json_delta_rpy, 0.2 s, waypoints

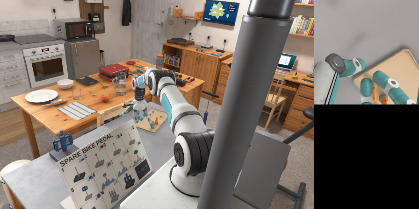R 656 -412 975, 0 0 -100, 22 -98 0, 18, tips 0 -17 147, 111 -36 131, 10 14 147, -10 14 146, -112 -36 129. Base. Camera -118 465 1721, 52 -71 -47, -78 -62 7

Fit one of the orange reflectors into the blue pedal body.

{"arm": {"position": {"x": -10.6, "y": -28.2, "z": -8.3}, "rotation": {"roll": 0.2, "pitch": 0.0, "yaw": 0.8}, "thumb": {"thumb_x": 0.0, "thumb_y": -0.2, "thumb_z": 0.1}, "index": {"index_x": 2.2, "index_y": -0.6, "index_z": -2.2}, "middle": {"middle_x": 0.0, "middle_y": 0.3, "middle_z": -0.1}, "ring": {"ring_x": -0.3, "ring_y": 0.2, "ring_z": 0.2}, "little": {"little_x": -0.1, "little_y": 0.0, "little_z": -0.1}}, "base": {"forward": 0.1, "left": 0.1, "turn_left": 0.0}}
